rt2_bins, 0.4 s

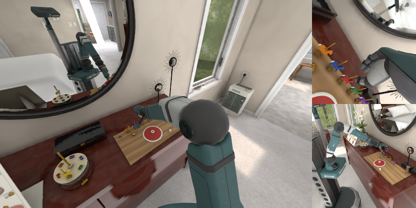R 616 282 126, 39 -5 -92, 69 68 26, 26, tips 15 26 125, 21 67 125, 4 67 126. Base. Camera 27 173 675, 80 0 -60, 0 -100 0

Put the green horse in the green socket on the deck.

0 170 97 119 128 134 108 187 128 128 128 128 128 128 128 128 128 128 128 128
